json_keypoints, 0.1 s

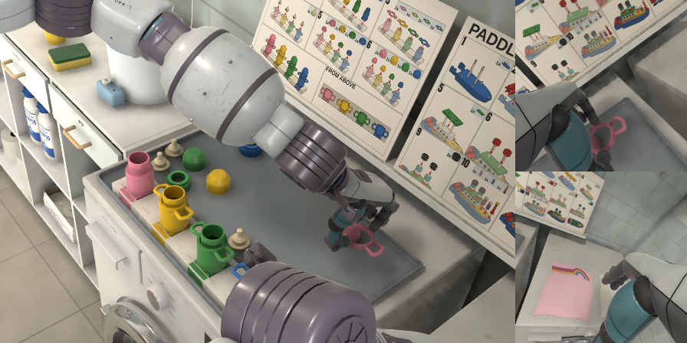R 770 -379 303, 1 0 -100, 100 0 1, 119, tips 21 -14 152, 30 130 154, 6 130 154. L 958 62 65, 2 0 -100, -94 -34 -2, 29, tips 24 -24 135, 24 -92 137, 9 -55 83. Camera 531 -653 912, 23 71 -66, 96 -26 6
{"right": {"points": [769.1, -379.0, 423.4, 700.2, -378.7, 303.1, 839.2, -378.5, 303.8], "thumb": [21.3, -13.6, 151.9], "index": [29.9, 129.6, 153.6], "middle": [5.7, 130.3, 154.5]}, "left": {"points": [955.3, 61.9, 185.3, 935.0, 54.1, 64.8, 980.9, 70.7, 65.8], "thumb": [24.0, -24.4, 135.4], "index": [24.1, -92.0, 137.3], "middle": [8.7, -55.1, 82.8]}}

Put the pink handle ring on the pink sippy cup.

{"right": {"points": [769.1, -377.8, 423.5, 700.2, -377.7, 303.2, 839.2, -377.6, 303.9], "index": [30.0, 129.5, 153.6], "middle": [5.7, 130.2, 154.5]}, "left": {"points": [911.5, 93.1, 198.3, 890.8, 85.2, 78.1, 935.3, 101.3, 78.6], "thumb": [24.3, -25.5, 134.9], "index": [24.1, -91.3, 137.6], "middle": [8.7, -54.6, 83.6]}}
